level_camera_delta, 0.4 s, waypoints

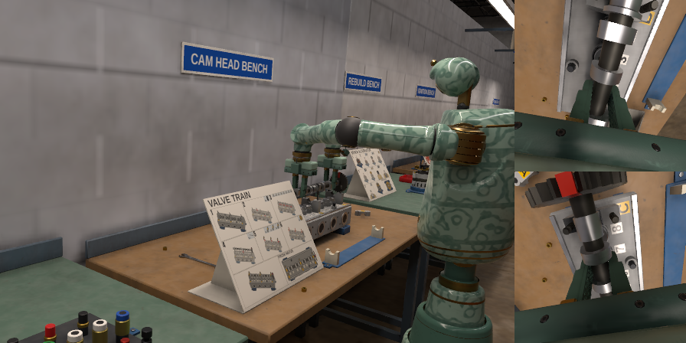R 317 344 1853, 0 100 0, 81 -1 -58, 22. L 172 342 1648, 0 100 0, 81 0 -58, 22. Base. Camera 534, 1 16 99, 100 -6 0

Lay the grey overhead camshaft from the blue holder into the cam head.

R501514499500501500478 L502516499500500500478 B500500500
